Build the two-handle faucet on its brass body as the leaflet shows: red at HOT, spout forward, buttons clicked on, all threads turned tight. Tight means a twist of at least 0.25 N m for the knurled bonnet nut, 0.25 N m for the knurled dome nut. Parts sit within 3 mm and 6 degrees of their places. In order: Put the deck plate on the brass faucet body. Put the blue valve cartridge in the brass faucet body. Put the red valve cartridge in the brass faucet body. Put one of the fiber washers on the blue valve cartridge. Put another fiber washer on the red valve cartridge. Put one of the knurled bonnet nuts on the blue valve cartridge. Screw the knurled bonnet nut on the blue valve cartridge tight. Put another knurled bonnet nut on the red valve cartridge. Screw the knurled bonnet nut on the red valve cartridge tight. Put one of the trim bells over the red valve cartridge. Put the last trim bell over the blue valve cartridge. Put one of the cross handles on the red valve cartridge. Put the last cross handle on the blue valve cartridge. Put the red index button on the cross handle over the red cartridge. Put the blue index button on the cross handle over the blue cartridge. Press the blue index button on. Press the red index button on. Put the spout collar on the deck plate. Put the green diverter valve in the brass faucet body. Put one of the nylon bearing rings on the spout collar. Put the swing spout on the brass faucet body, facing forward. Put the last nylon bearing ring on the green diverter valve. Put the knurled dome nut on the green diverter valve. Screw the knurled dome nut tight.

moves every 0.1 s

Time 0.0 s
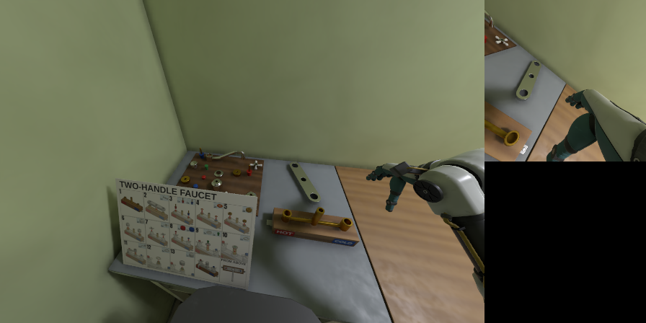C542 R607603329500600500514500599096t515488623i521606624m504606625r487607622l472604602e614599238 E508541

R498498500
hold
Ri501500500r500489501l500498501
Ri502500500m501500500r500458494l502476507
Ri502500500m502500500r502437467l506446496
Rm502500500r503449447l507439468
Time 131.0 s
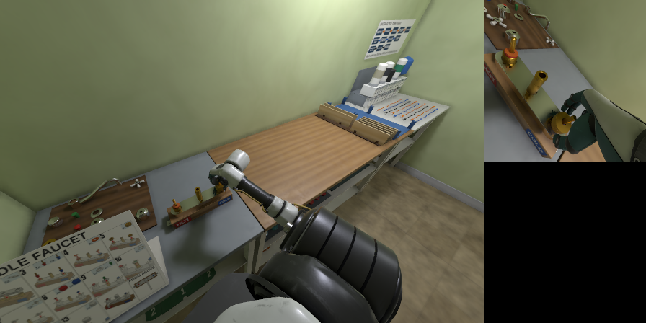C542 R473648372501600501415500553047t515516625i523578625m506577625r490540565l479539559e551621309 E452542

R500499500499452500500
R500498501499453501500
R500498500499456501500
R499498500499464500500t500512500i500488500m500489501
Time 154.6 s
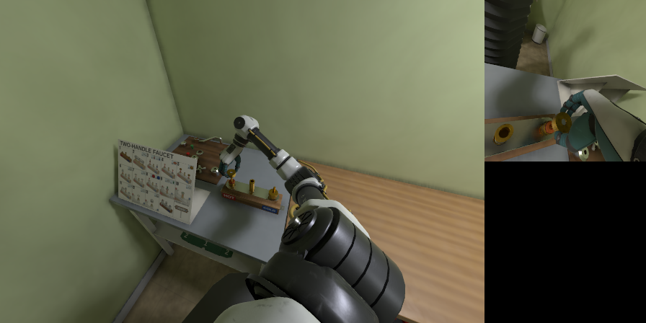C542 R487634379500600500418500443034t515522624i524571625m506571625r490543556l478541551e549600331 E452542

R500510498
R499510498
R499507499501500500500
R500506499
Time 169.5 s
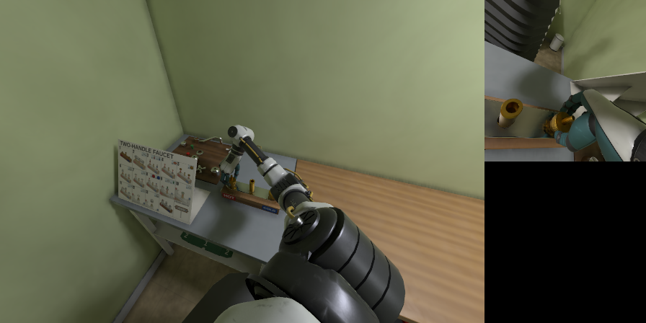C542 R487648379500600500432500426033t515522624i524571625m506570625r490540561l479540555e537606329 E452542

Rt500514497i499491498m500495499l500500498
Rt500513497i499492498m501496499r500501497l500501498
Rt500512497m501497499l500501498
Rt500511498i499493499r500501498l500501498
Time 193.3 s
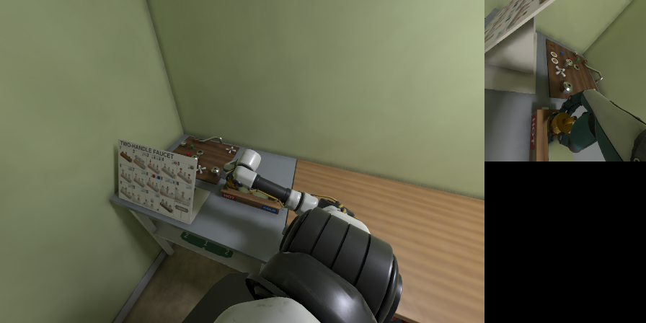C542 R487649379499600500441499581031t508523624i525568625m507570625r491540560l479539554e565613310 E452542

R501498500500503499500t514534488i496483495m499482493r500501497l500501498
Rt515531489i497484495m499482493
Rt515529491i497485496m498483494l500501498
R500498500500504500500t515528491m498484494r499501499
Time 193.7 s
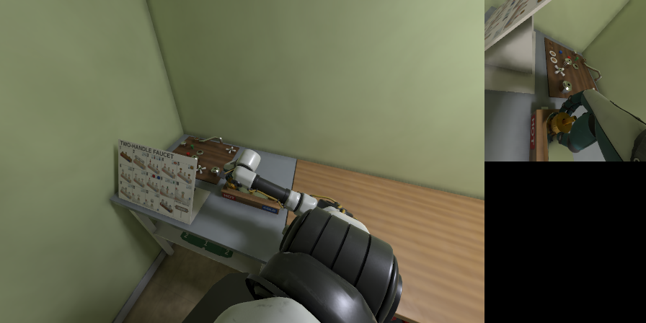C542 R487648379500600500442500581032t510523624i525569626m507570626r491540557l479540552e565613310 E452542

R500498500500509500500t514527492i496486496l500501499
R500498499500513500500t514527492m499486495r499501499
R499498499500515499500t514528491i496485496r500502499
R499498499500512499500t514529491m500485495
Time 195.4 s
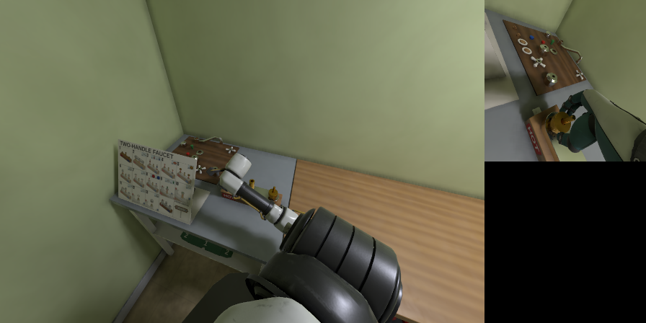C542 R487648379500600501478499598031t510523624i525570626m506569625r490543556l478542551e549625303 E452542

R498498499500513500500
R498498498500516500500t519529491m499487495
R498498498500515500500
R496498498500509500500
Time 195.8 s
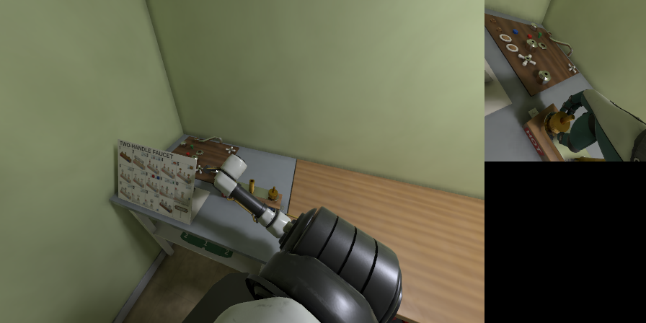C542 R488648379500600501497499600030t509524624i524570626m506568625r490543556l478542551e541629300 E452542

R495498499500504500500t519527491m499489496
R496498499
hold
Rt511521494i497487496m500492497
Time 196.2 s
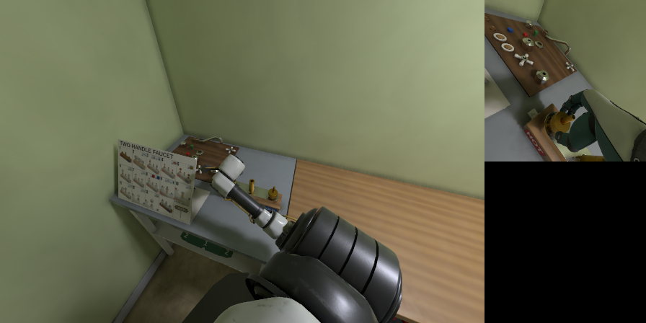C542 R488648379501600501500499600031t513523624i524570626m505568625r490543556l478542551e540629300 E452542

Rt503507499i499495499m500497499
Rt499499500i500501500m500501500
Rt500497500i501503500m500503500
Rt501496500i500505500m500505500
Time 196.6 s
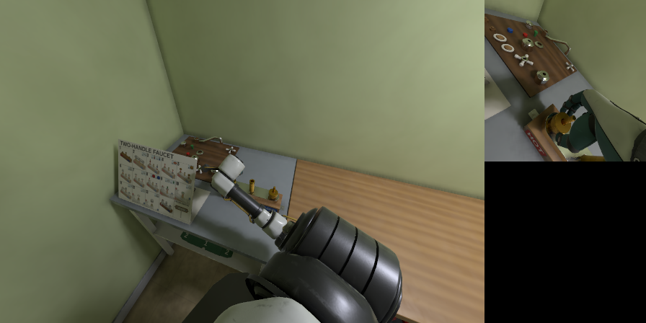C542 R487648379500600501500499600037t512520624i524572626m505571626r490543556l478542551e540629300 E452542

Rt502492500i500509500m501509500r500500503l501498502
Rt502495500i500505500r500499504l500499503
Rt502498500m501504500r500498507l500499504
R500499499500499500500l500499503
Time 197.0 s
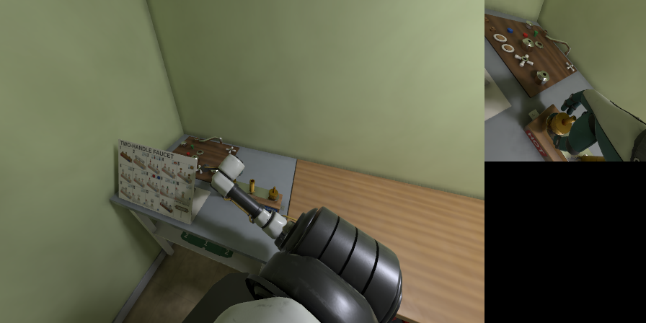C542 R487648379500600501500499600049t514515624i524579626m506579626r490541562l478541555e540629300 E452542

R499499499500494500500t501501500r500500503l501497504
R499498499500487500500r500500502l501499504
R500498499500477500500r500500502l501499503
R500499499500469500500
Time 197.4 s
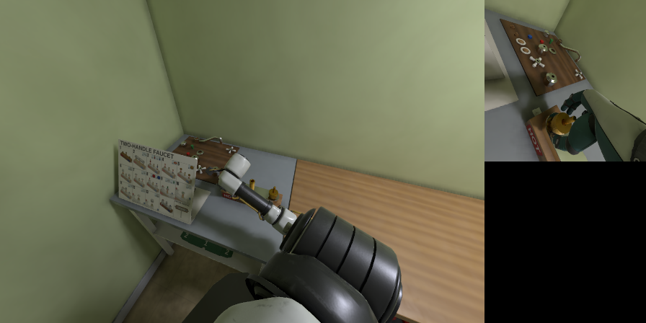C542 R487648379500600501474500597048t515515624i524578626m506578626r490541565l479539559e548626303 E452542

R500499499500462500500r500499501l500500501
R499498499500459500500r500499501
R499497499499460500500
R499498499499464500500t500506500i500493500m500494500
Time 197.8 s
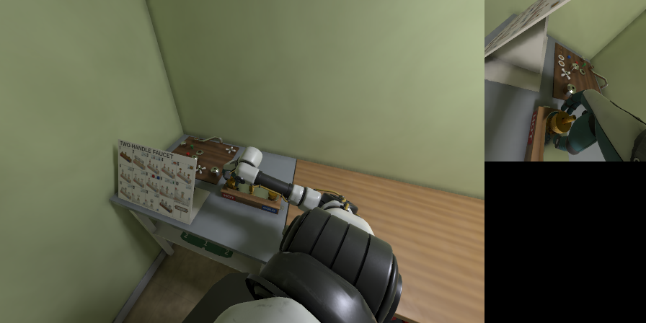C542 R487648379501600500425501566048t515515624i524578626m506578626r490540566l479539560e567609313 E452542

R498498499500473501500t500512500i500487500m500488500
R498498499500482501500t500512500i500487500m500488500
R499498499500491501500t500506500i500498500m500494500
R500499499500499500500t501513497i498492497m500495497r500500499l500500499
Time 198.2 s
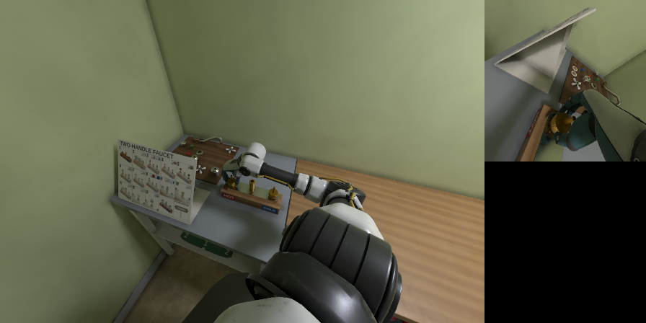C542 R487648379500600500412500548035t515521625i524571627m506570627r490540566l479539560e571600317 E452542

R500499499500506500500t502528491i498485495m500489494r500500497l501500497
R499499499500512500500t502531489i498482494m500486493
R499498499500515500500t502526492i498485496m500488496r500500497l501501497
R499498499500516500500t505529490i497483495m499486495r500500497l501500497
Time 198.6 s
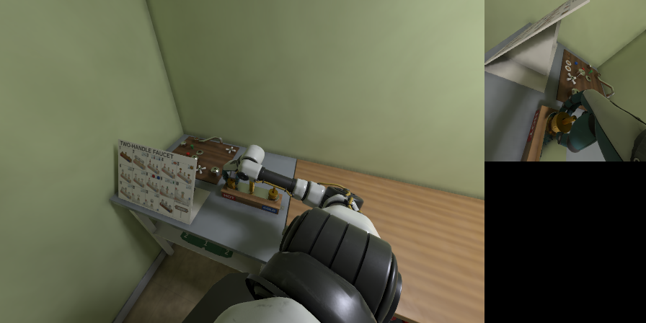C542 R487648379500600500422500562032t511523624i525570625m507571625r490540562l479539556e570604315 E452542

R499498500500516500500t508533489i497482495m499483494r500500497
R500498500501515500500t510536486i497481494m499481492r500500497l500500498
R500498501501509500500t511537486r500500497l500500498
R501498501t513536486
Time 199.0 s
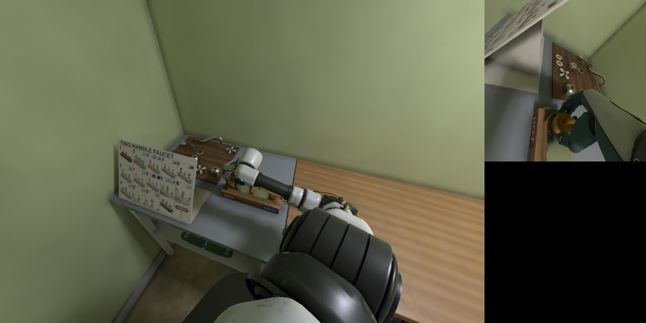C542 R487649379499600500433499574031t509523624i526568625m508571625r491540559l479539553e567610312 E452542

Ri496483495r500501498l500501498
R501498501500501499500t514534487i496484495m497481493
hold
Rt514532488m498482493r499501499l500501499
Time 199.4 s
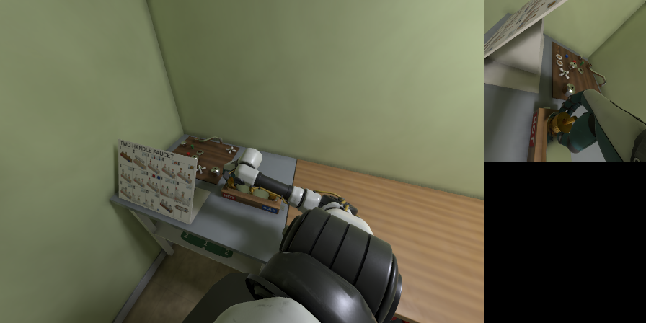C542 R487649379500600500433500574031t511523624i526568625m506571625r491541557l479540552e567610312 E452542

R500498501500502500500
R500498500500507500500t513531489i495484495m500484494r499501499l500501499
R500498500501513500500r500502499
R500498500501516499500t513531489
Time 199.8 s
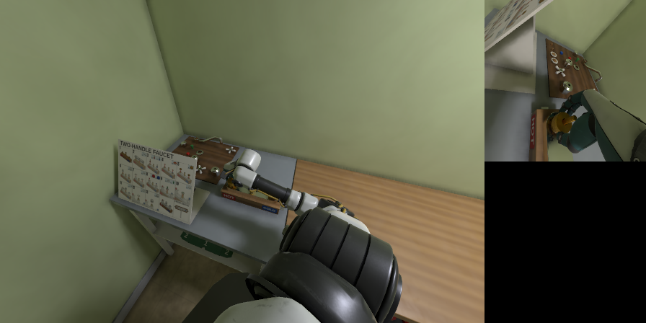C542 R487649379499600500442499581031t510523624i526569625m506570625r490542556l478541551e565613310 E452542

R500498500500516499500t514531489i496483495
hold
R500497500500505500500t518531489
hold
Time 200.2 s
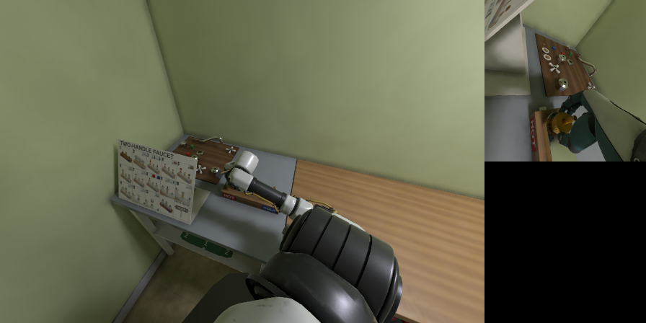C542 R487649379499600500451499587031t509524623i526568625m506570625r490543556l478541551e561617308 E452542

Rt520531489
R500497500500502499500
R500497500500508499500
R500497500500514499500
R500498500500516499500
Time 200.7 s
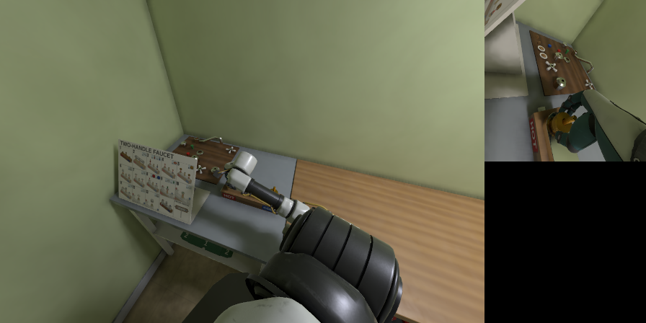C542 R487648379500600500459500591032t513523624i527568625m506571625r490543556l478541551e558620306 E452542

R500498500500516500500t516532488i494482494
R502498501500511499500t511530489
Rt502526490m500483493
Rt488518494i498488496m500486495
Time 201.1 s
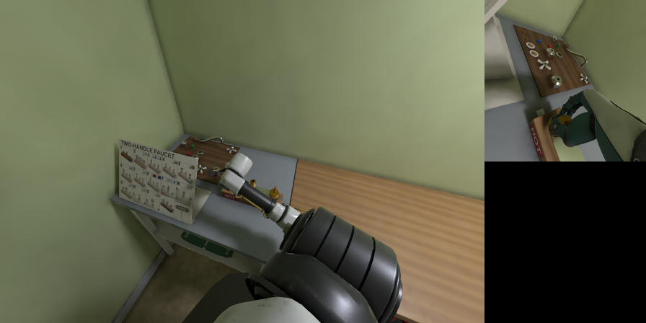C542 R487649379499600500472500596009t533542618i523563624m505568624r490543556l478541551e553624304 E452542

Rt487508498i499491497m500488496
Rt491502500i499492497m500490496
Rt490495503i499498499m501495498r500499502l500499501
R507498498500501499500t488481506i500508501m501503500r500499503l501499503
